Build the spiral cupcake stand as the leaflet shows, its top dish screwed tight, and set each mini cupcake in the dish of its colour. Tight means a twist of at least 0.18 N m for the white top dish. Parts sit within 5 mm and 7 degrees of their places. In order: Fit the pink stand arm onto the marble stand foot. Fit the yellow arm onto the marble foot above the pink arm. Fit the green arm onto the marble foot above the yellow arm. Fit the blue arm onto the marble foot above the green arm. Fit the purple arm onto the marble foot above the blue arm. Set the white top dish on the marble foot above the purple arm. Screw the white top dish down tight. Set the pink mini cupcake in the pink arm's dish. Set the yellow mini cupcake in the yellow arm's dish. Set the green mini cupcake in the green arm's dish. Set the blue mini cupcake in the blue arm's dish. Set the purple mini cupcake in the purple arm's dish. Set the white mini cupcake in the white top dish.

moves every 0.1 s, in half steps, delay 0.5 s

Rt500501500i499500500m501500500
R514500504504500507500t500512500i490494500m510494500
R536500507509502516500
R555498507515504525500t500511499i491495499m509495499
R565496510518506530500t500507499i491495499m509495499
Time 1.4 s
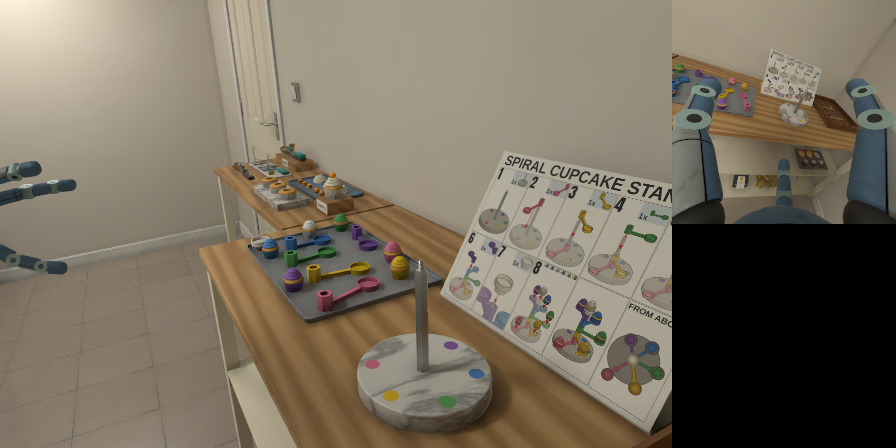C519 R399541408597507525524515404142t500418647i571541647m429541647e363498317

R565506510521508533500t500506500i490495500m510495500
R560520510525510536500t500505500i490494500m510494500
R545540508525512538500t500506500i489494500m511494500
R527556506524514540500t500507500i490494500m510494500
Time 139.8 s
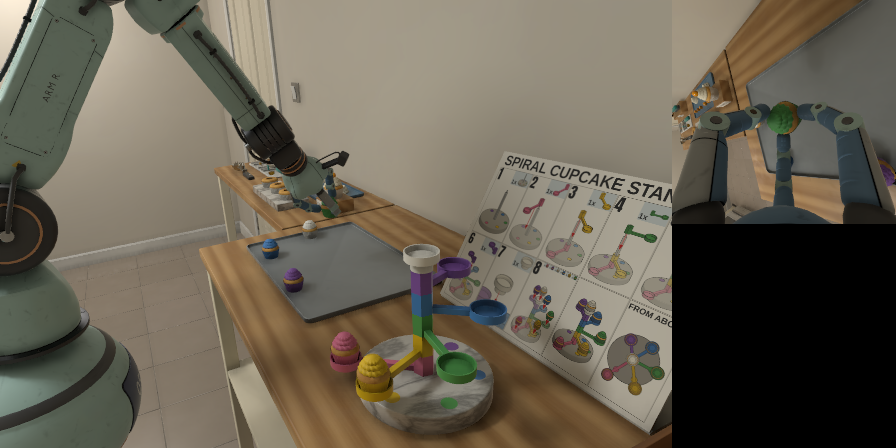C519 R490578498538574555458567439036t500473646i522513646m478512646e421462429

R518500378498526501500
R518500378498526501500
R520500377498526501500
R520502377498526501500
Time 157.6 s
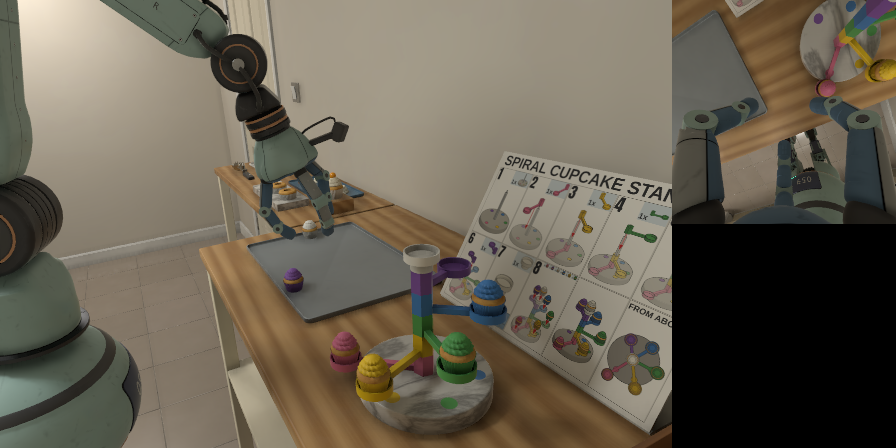C519 R481559434529595508453521414066t500459647i536520647m465521647e393451409

R455540587528490503500
R477550564524492503500
R499552540517496501500
R509548522511498501500
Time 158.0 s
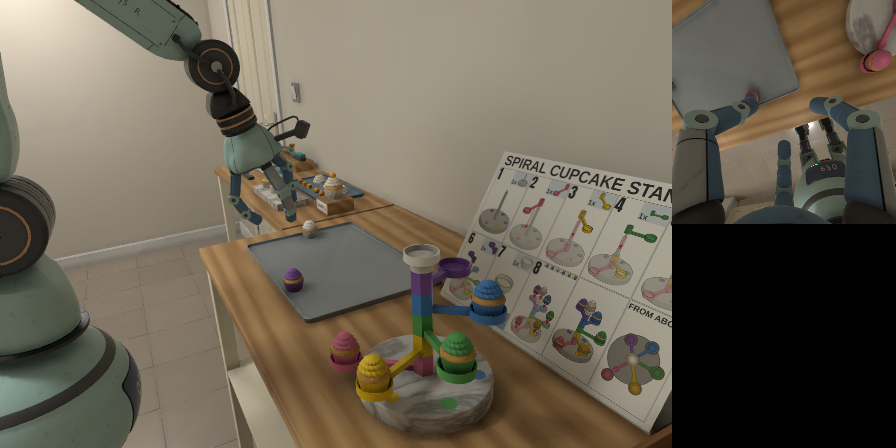C519 R467560452526594521457530415066t500459647i536520647m465521647e387450406

R513544513509498501500
R516542509506498500500
R519544506506498500500
R523550505504496501500
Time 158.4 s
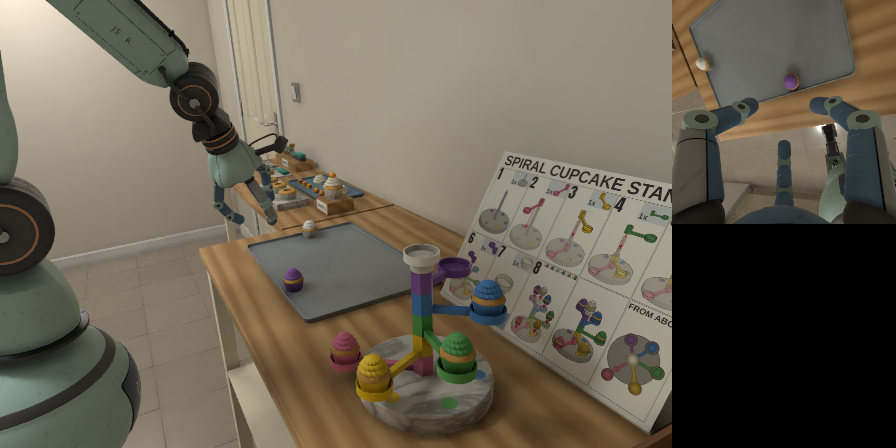C519 R459569469523590538462544419066t500459647i536520647m465521647e394451411

R527556506504496499500
R525554506
R522550503
R513532502500498500500
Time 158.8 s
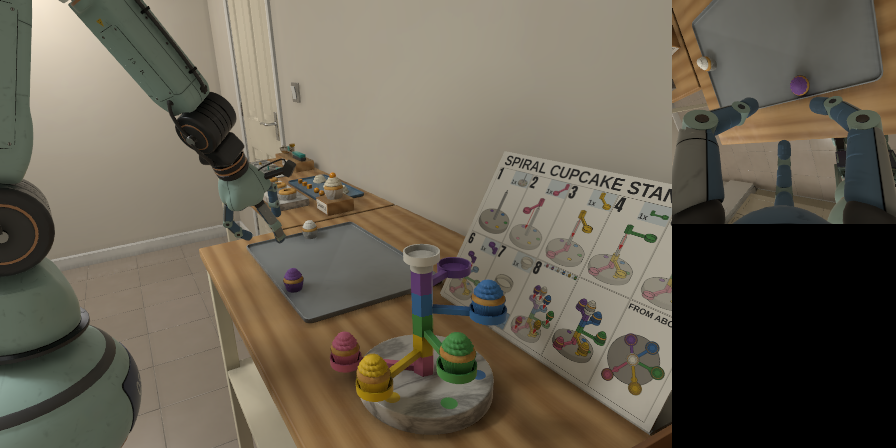C519 R461579472522588543463548420066t500459647i536520647m465521647e405454417

R507514502
R503504501
R500502500
hold
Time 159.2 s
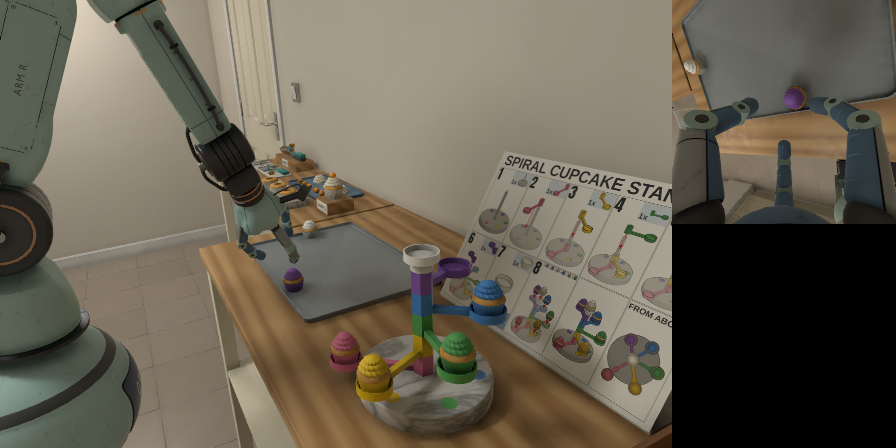C519 R467591473520587546465550421066t500459647i536520647m465521647e419460424

hold
R503522508t500505500i495498500m504497500
R505542515
R505544515t500505500i495498500m504497500
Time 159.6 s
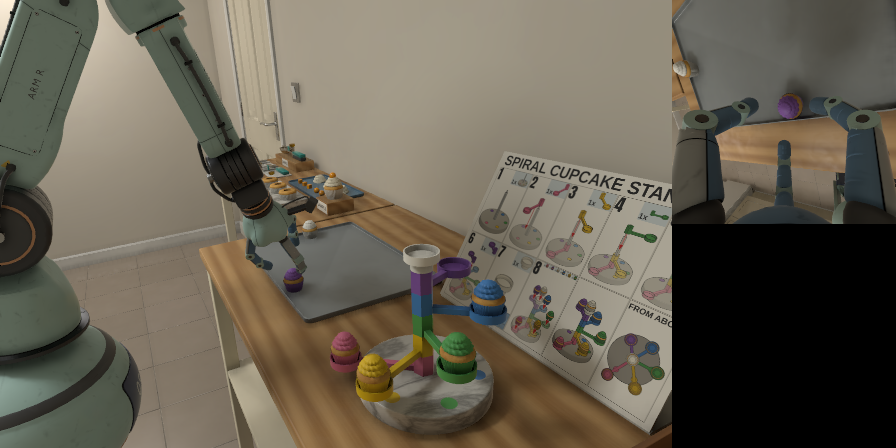C519 R468594473520587546465550421066t500459647i536520647m465521647e422462426

R503536509t500505500i495497500m505497500
R502530506t500505500i495497500m505497500
R504528505t500505500i495497500m505497500
R503518503t500505500i495497500m505497500
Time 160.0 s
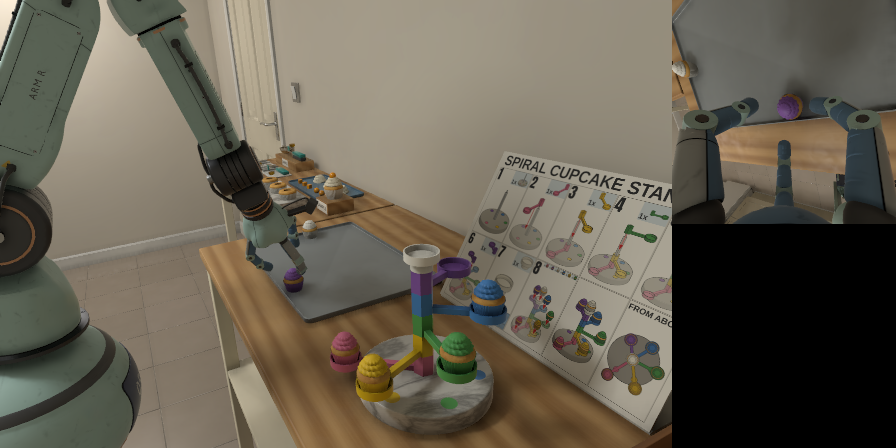C519 R468598474520587546465550420062t500461647i534520647m466520647e426464428

Rt500505500i495497500m505497500
Rt500505500i495497500m505497500
Rt500505500i495497500m505497500
Rt500501499i499499499m502499499
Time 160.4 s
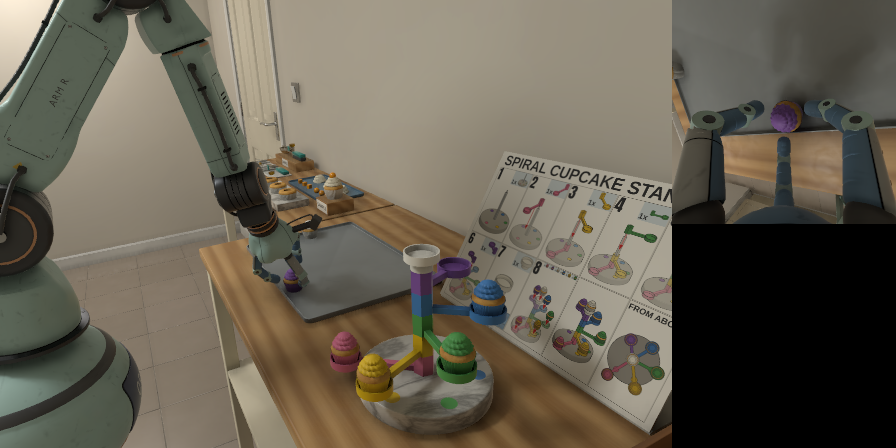C519 R469606477520587546465550420049t500467647i528517647m472516647e432469433

Rt500503499i495497498m505497498
hold
hold
hold
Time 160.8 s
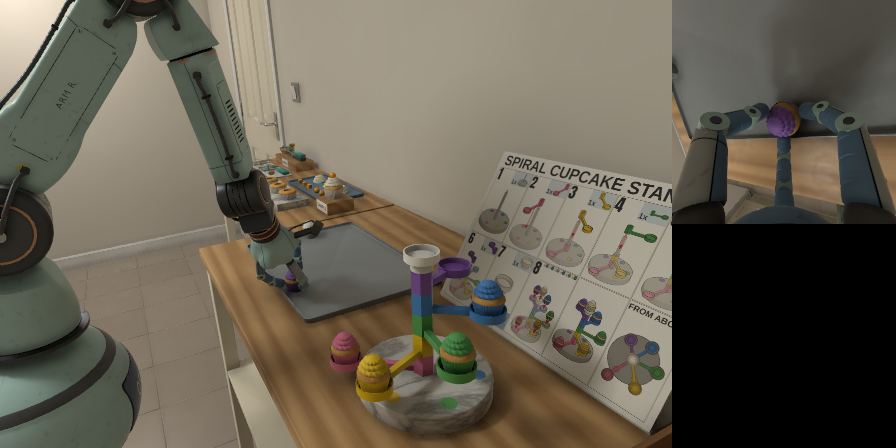C519 R469607477520587546466550420038t500473647i523514647m476514647e432470433

R506470492500502500500t500503499
R515440482
R534434463500506500500
R553440444500512500500
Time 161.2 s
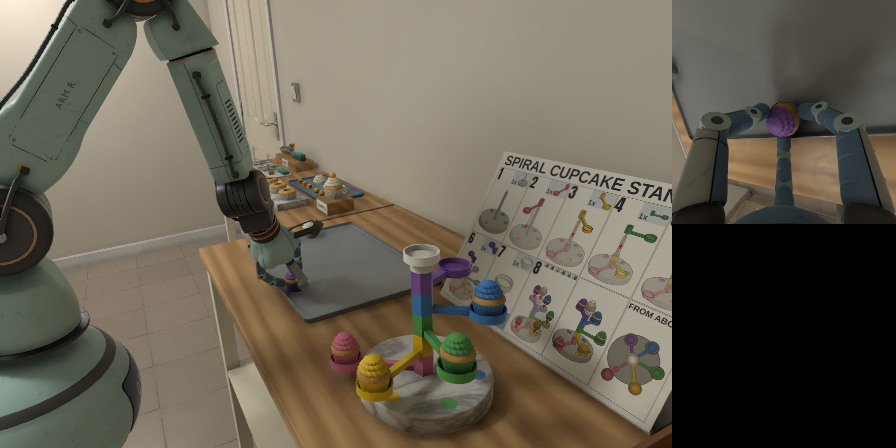C519 R469607477520587546465550420037t500473647i523513647m477513647e432470433

R566448432500516500500
R573452427500518500500
R574454425498518501500
R573452423498520501500
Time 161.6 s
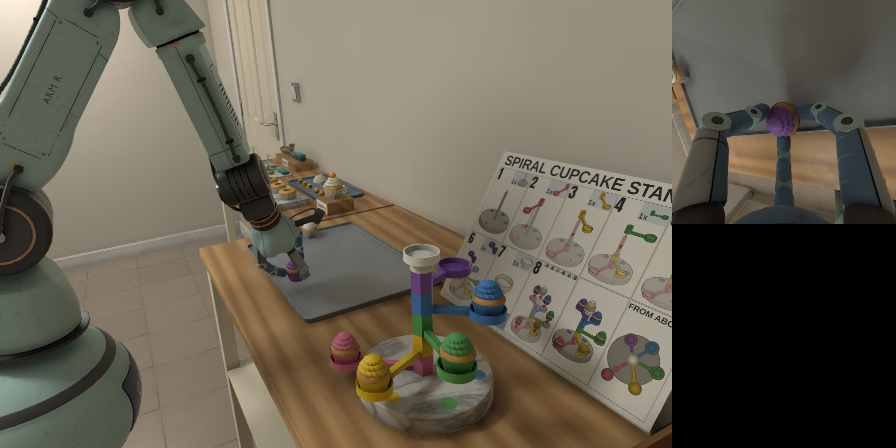C519 R473597473521587545464550422037t500473647i523513647m477513647e426464426

R574452425500520500500
R574452425500522500500
R574454425498522501500
R574454425498520501500
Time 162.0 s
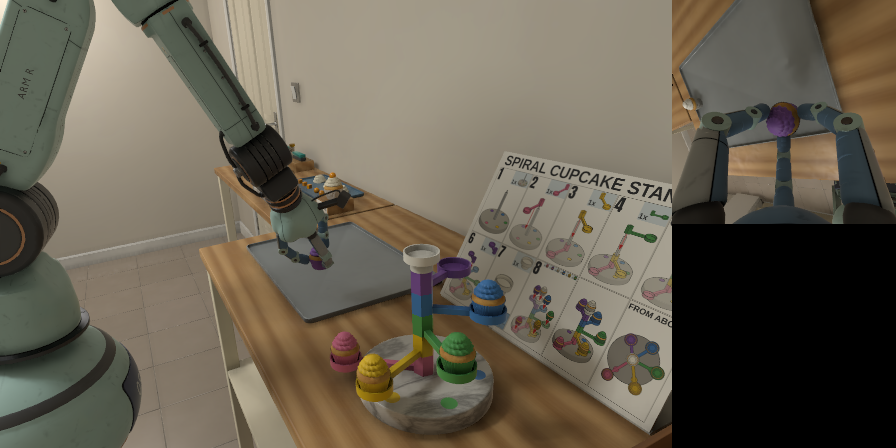C519 R489586457527587542454550427036t500473647i523513647m477513647e423460417

R576454424500520500500
R574452425499520498500
R572454430499518498500
R565458436500514500500
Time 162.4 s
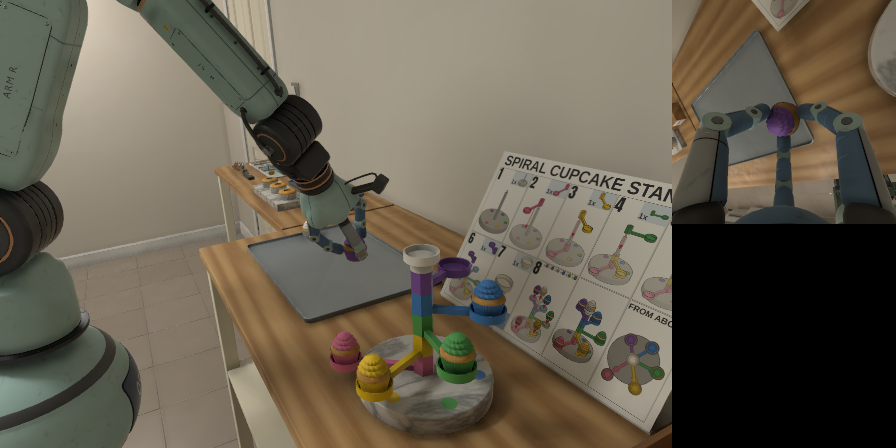C519 R505575439533587538442550435036t500474647i522513647m477513647e422459411

R554468446500512500500
R537476460499508498500
R522484478
R510492492499502498500
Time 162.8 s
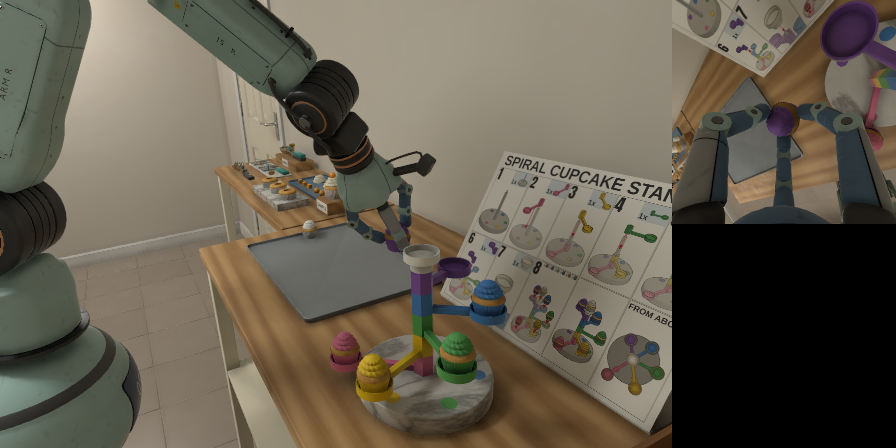C519 R522565423538587533434550444036t500474647i522513647m477513647e426461406

R505498496
hold
hold
R500498500
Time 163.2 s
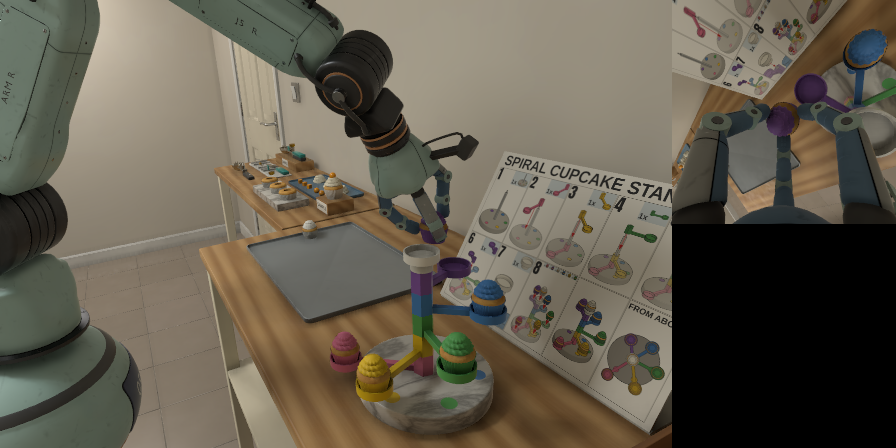C519 R531559414540587530431550448036t500474647i522513647m477513647e429463403

hold
hold
hold
R507512489
R515522480
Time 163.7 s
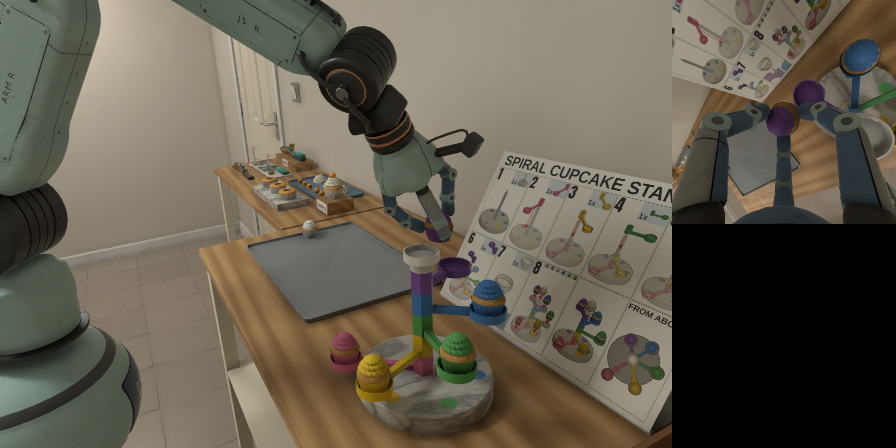C519 R532559413540586530431550449036t500474647i522513647m478513647e429463403

R520528477
R516526480
R508526487
R504522494
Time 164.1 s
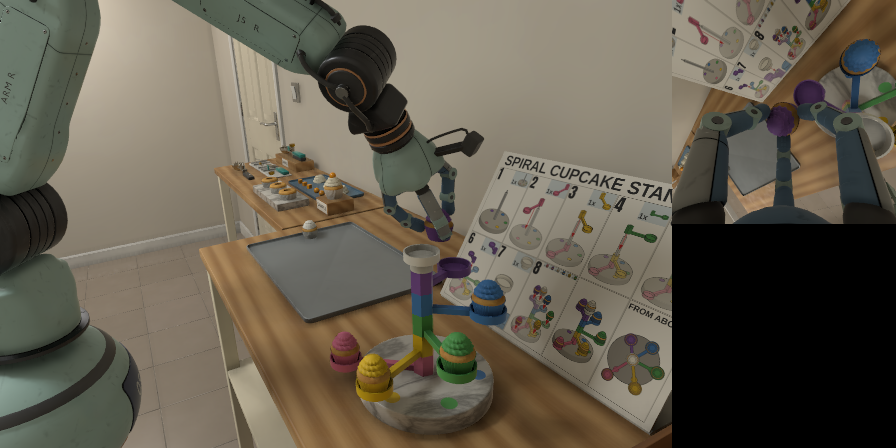C519 R532560412541586530431550448036t500474647i522513647m478513647e430463403

R501518497
R500514500
R500506500
hold
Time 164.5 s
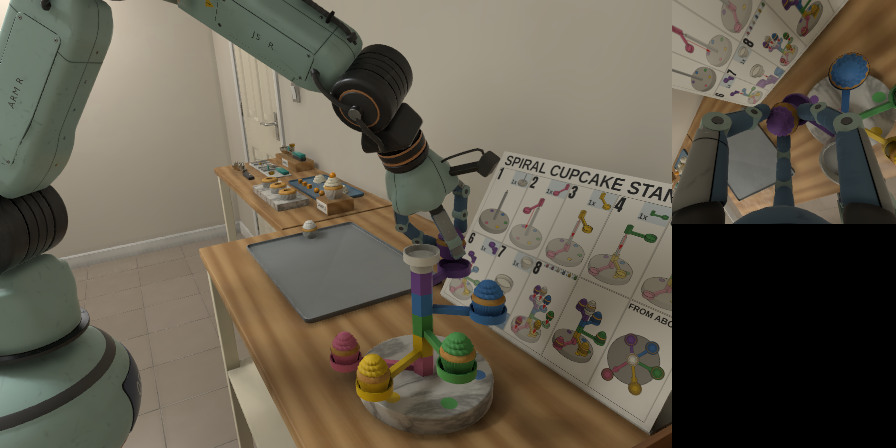C519 R535565408540586530431550449036t500474647i522513647m478512647e435466401

hold
R500500500501502502500t500501499i498499499m502499499
R500500500501504502500t500499500i499500500m501500500
R500498500t500498500i502501500m498501500
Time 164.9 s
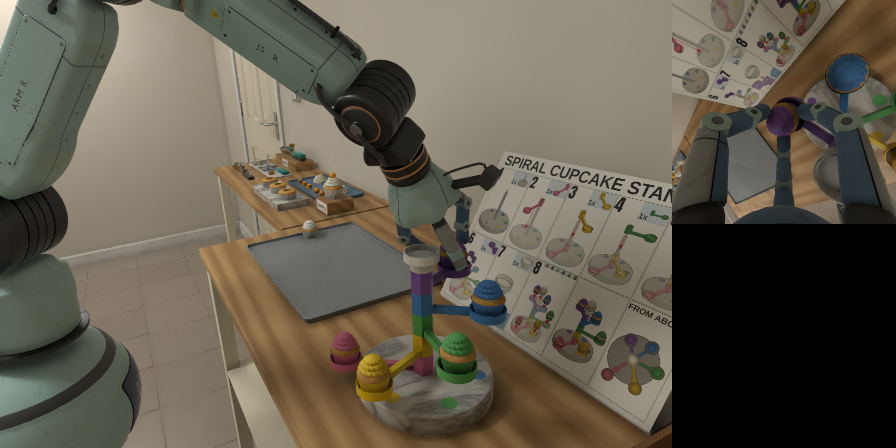C519 R536569408540586530431550449036t500474647i522513647m478512647e437467401

R498496501500498500500t500496500i504502500m496502500
R498492501t500490500i510506500m490506500
R501486502t500487500i512507500m488507500
R498466507t500490500
R492446515498498501500i505503500m495503500
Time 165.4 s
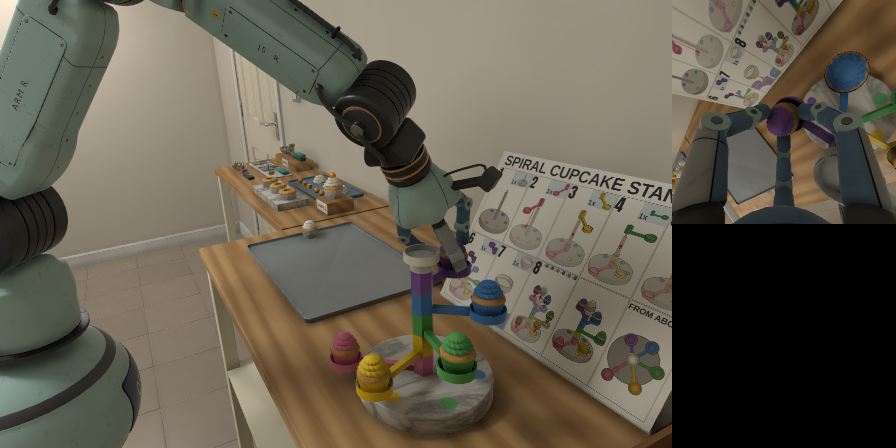C519 R536569408540587529429550450037t500473646i523513647m477513647e437467401

R480438542497494499500
R468438574499490498500
R456454597497488499500
R451474605494488496500
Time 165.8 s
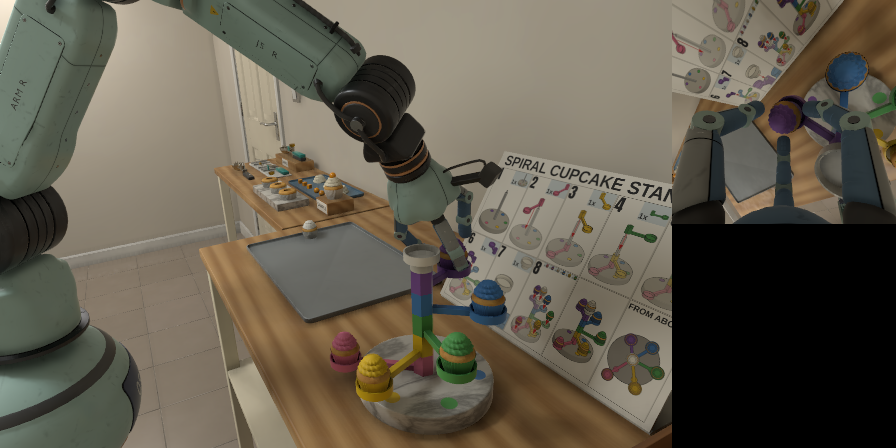C519 R535566408540587530430550449059t500462647i533519647m467518647e435466401

R450486609494488494500
R449494612491488492500
R449498612489486491500
R449500612488486489500
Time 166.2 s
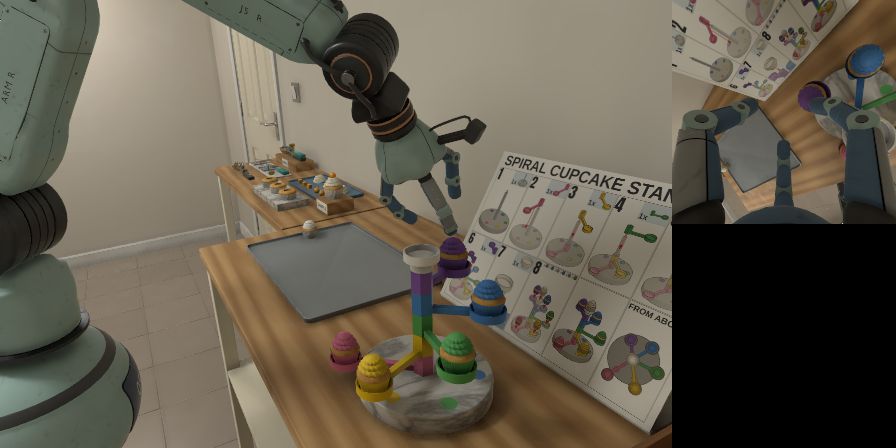C519 R530553420539587531433550445066t500459647i535520647m465520647e425460407

R451500611488488489500
R452500609489486491500
R452500609491484492500
R451500611494484496500
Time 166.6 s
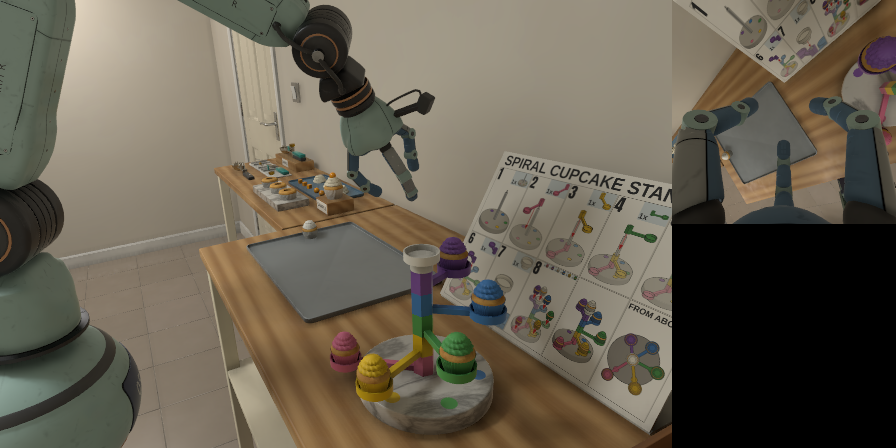C519 R518550448542586528443549434066t500459647i535520647m465520647e414456413

R451502611498482501500
R450506609503480503500
R452516609508480506500
R453528606511478509500
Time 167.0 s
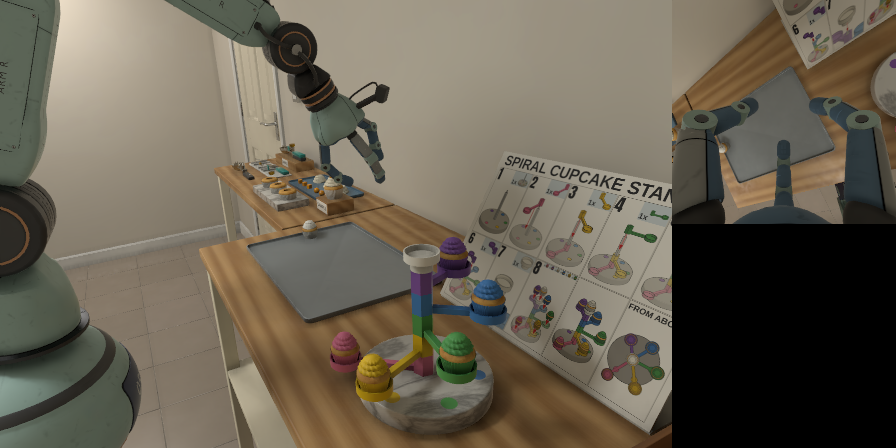C519 R508550469545586525453547426066t500459647i535520647m465520647e410456419

R457542599516476511500
R461554591518476511500
R468560580518480511500
R473562570518482509500
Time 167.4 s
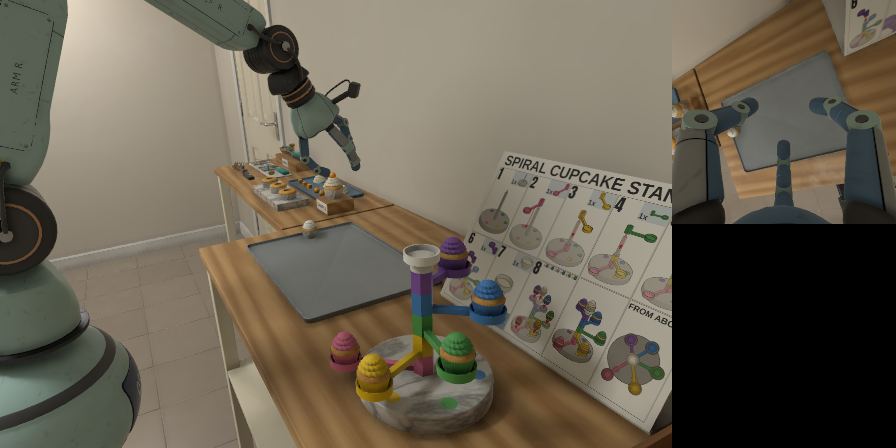C519 R497551494542586530463546419066t500459647i535520647m465520647e411457426

R478560560517484507500
R478560554515484506500
R477564558515486506500
R478568560514486504500
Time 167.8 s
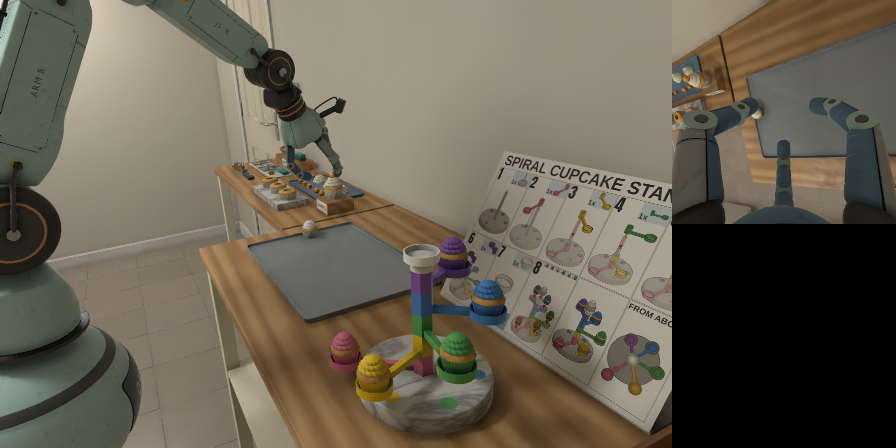C519 R487561515529584545473553419066t500459647i535520647m465520647e417462435

R477572564513486502500
R475572565511488501500
R478560556508492499500
R484544541506494498500
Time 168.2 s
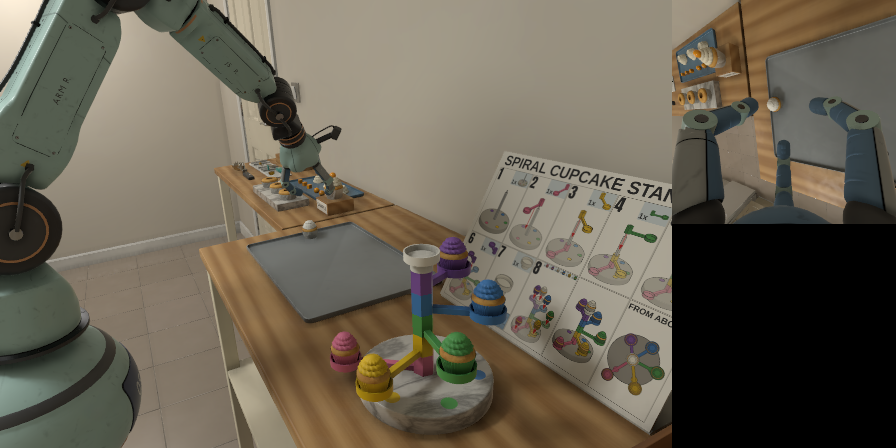C519 R480574529518580557480560422066t500459647i535520647m465520647e424470445

R492524521
R499512509
R499506504
hold
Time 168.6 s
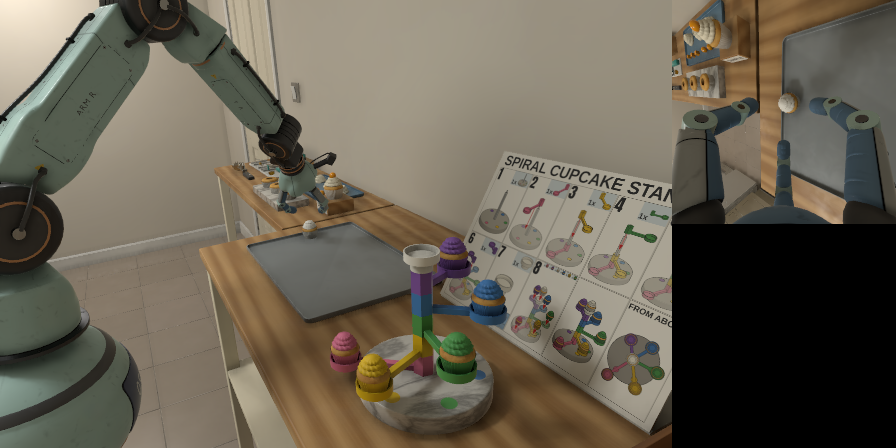C519 R474590544511576564486565425066t500459647i535520647m465520647e429481456

hold
hold
R504520507t500505500i495497500m505498500
R509538514
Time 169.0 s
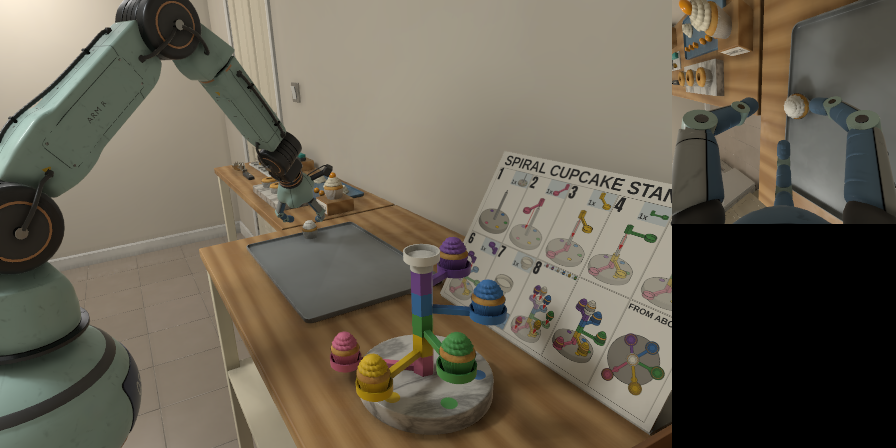C519 R472595548510575566488566426066t500459647i535520647m465520647e429484459

R509542514502498499500t500505500m505498500
R506534511t500505500i495497500m505497500
R503528509t500505500i495497500m505497500
R501526508t500505500i495497500m505497500
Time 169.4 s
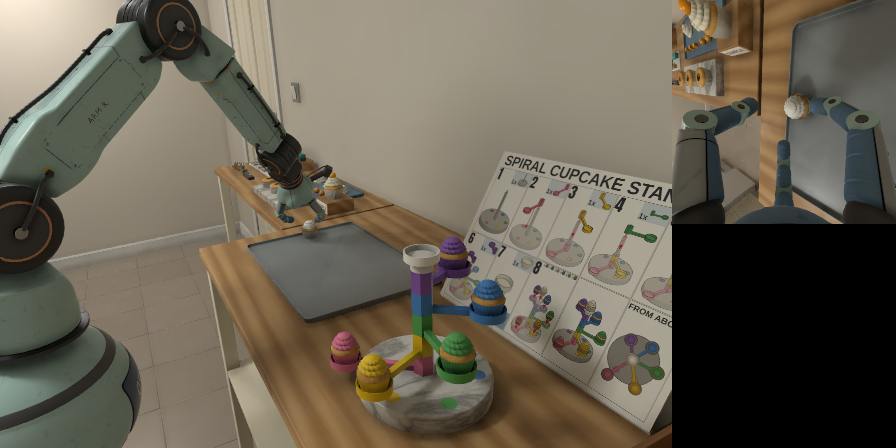C519 R472597549510575566488567426064t500460647i535520647m465520647e430485460

R501516504t500505500i495497500m505497500
Rt500505500i495497500m505497500
Rt500505500i495497500m505497500
R500500500t500505500i499500500m501499500
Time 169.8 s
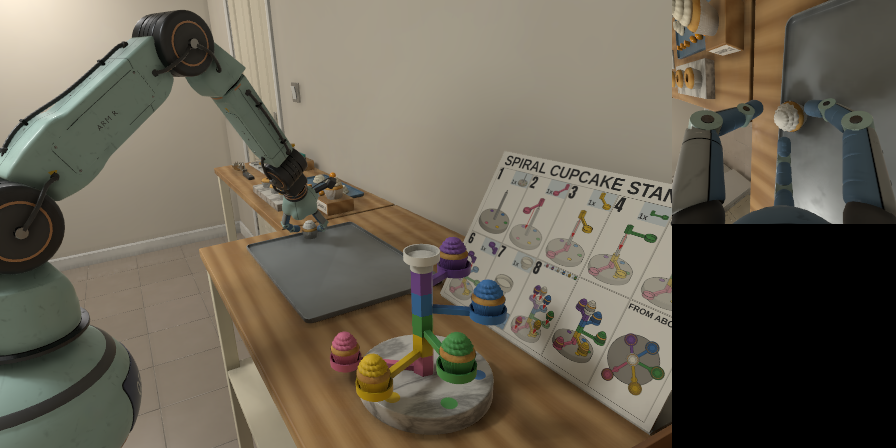C519 R474605552510574566489567427049t500467647i528516647m472516647e433492464

Rt500505500
Rt500502499i494497498m506497498
Ri493496497m507496497
Rt500502498i492495497m508495497
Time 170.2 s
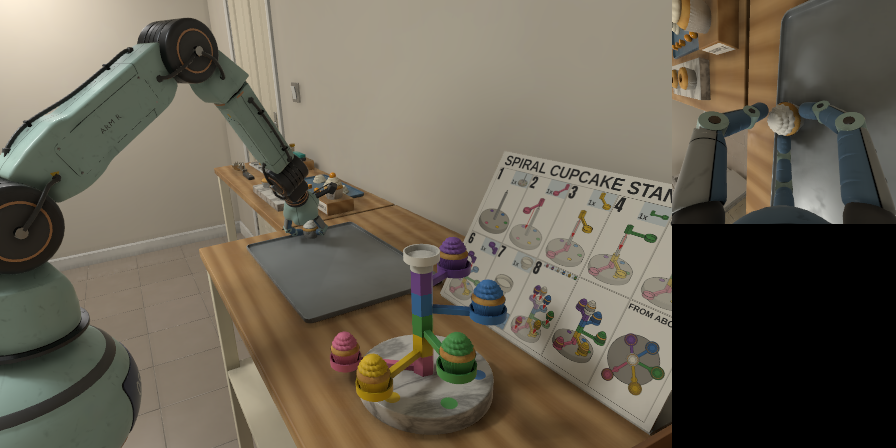C519 R474607552510574567489567427039t500473647i524513647m476514647e434493465

Rm507497498
Rt500504499i494497498
hold
hold
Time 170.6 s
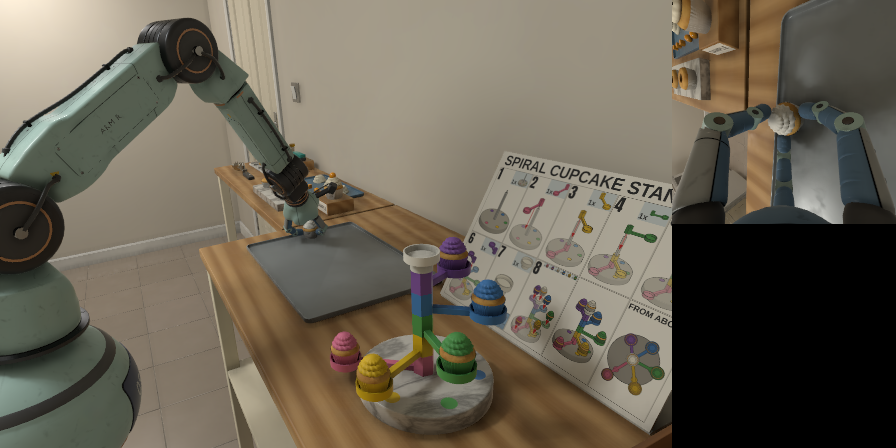C519 R474607552510574567489567427038t500474647i524513647m476513647e434493465

R504468486500502500500
R508438466500504500500
R518434433500510500500
R527448403498516501500
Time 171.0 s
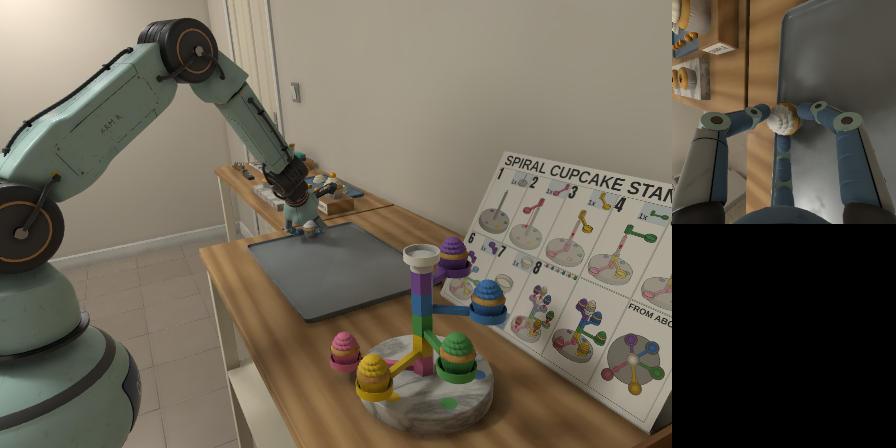C519 R474607552510574566489567427036t500474646i523512647m477513647e434493465

R530456387498520501500
R531462384500522500500
R532464382500522500500
R530466382498522501500
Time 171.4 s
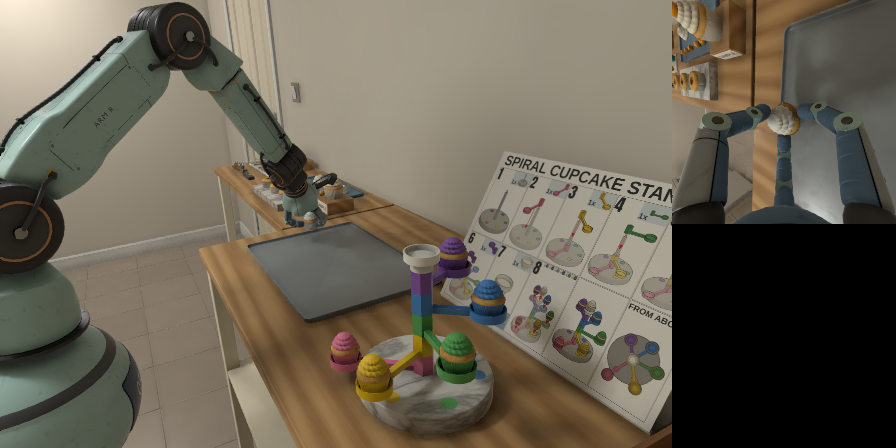C519 R477595541514574566485567428036t500474646i523512647m478513647e431484458

R532466382498526501500
R531466384500526500500
R530464382500526500500
R532464382498526501500
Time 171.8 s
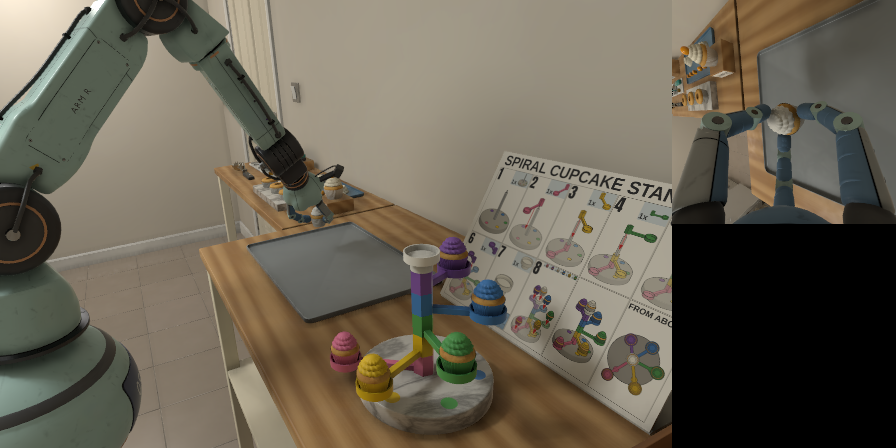C519 R483587519523574564475567431036t500474646i523512647m478513647e429472443

R533464384498528501500
R533464384498528501500
R534464386498528501500i494498499m504496498
R534464386500528500500
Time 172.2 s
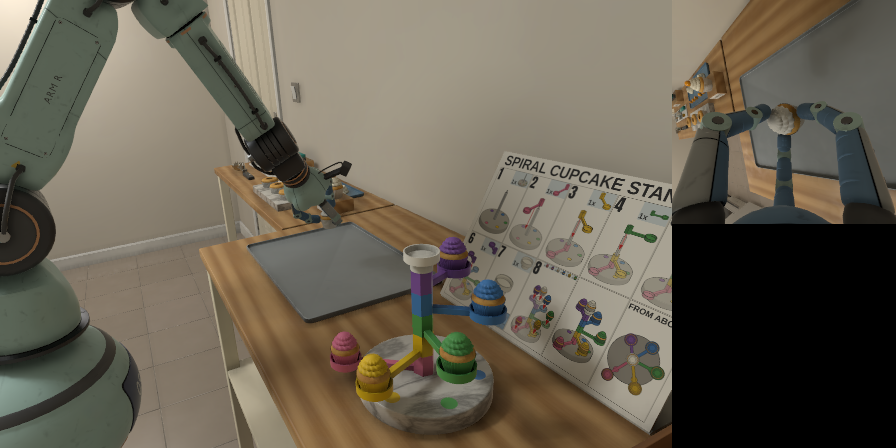C519 R490579493534574558462568437035t500474646i523512647m478513647e424463428

R534464386500526500500
R533464384498526501500
R533464384498526501500
R535464383498526501500m506498498
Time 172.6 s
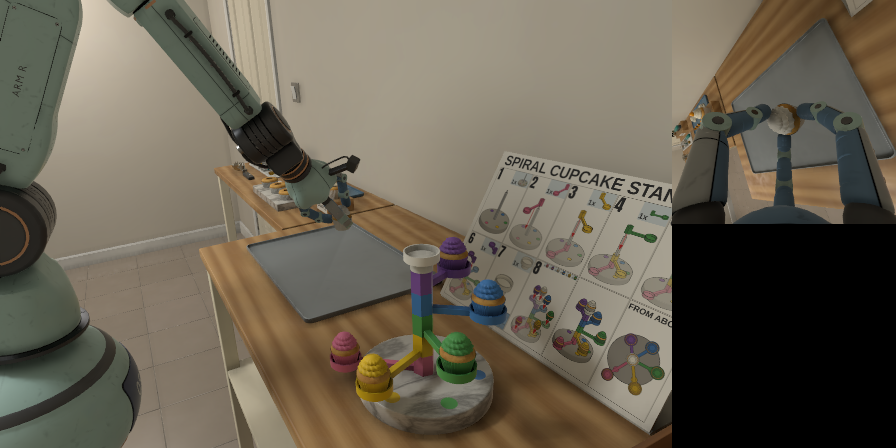C519 R498571467545574550450567446035t500475646i523512647m478513647e416458417

R535462383500524500500
R535464383500524500500
R534464387497522499500
R531466397497518499500
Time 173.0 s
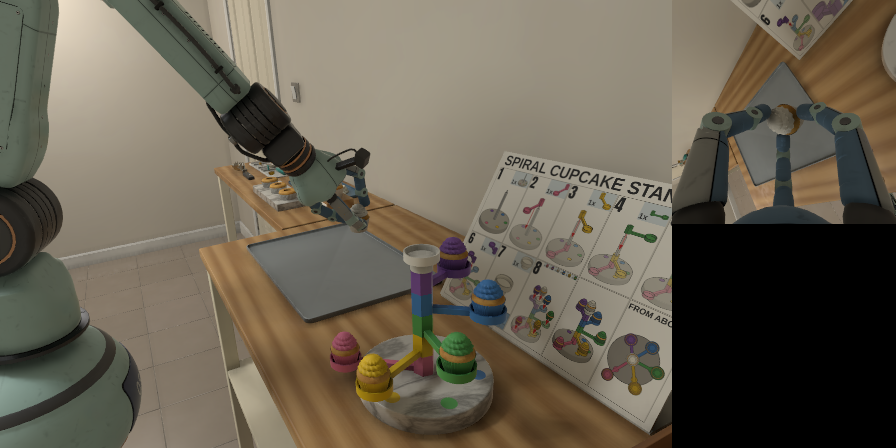C519 R506562438555574539439567458035t500474646i522513647m477512647e410455410

R527472415498516501500
R518482439498512501500
R511488465
R505494484500502500500i496497498
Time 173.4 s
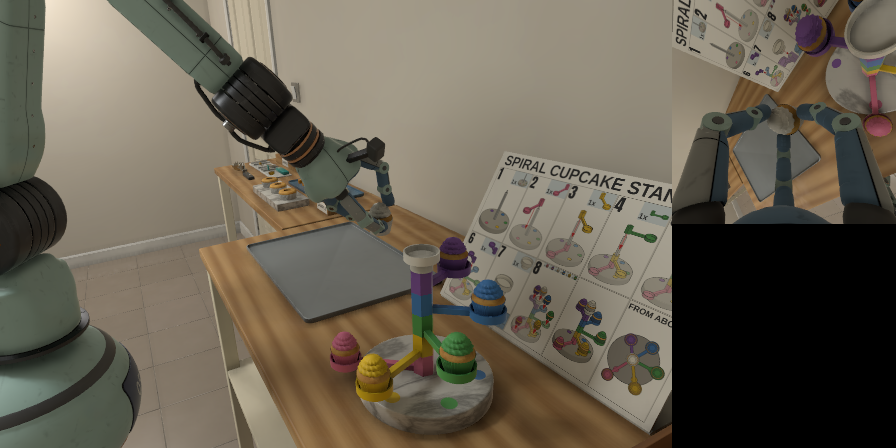C519 R513555416560574531434567467035t500475646i522513647m478512647e407454406

R502498493500502500500
hold
hold
hold
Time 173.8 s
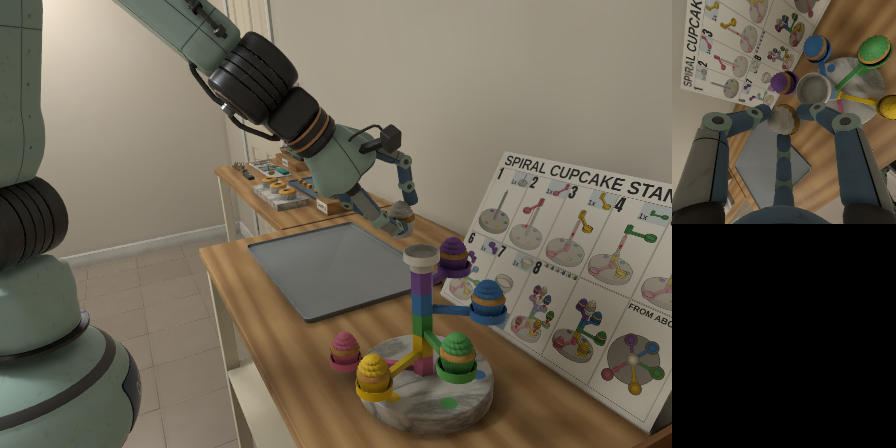C519 R517550401562574525431567473035t500475646i522513647m478512647e408454403

hold
hold
hold
R511506484
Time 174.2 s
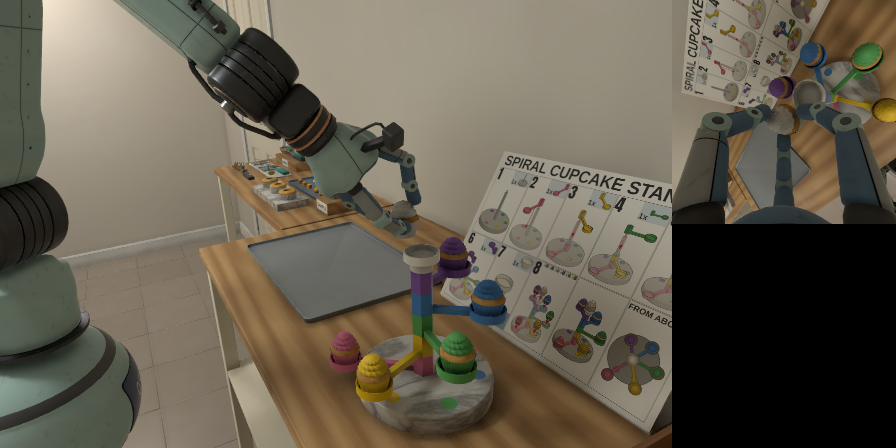C519 R517550400562574525431567473035t500475646i522512647m478513647e408454403

R523512469
R523518469
R516520478
R507520489
R501518497
R498510501
hold
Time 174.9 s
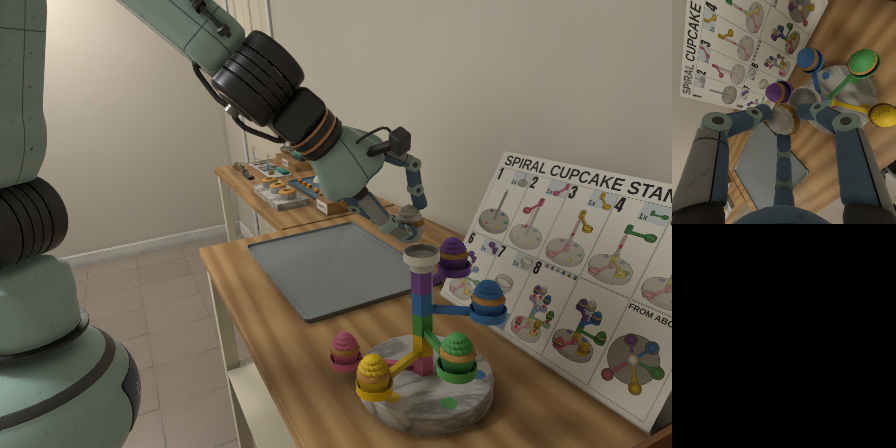C519 R520552396562574525431567473035t500475646i522512647m478513647e413455401

hold
hold
R500502500502502499500t500502499i498499499m502499499
Rt500501500i499500500m500500501
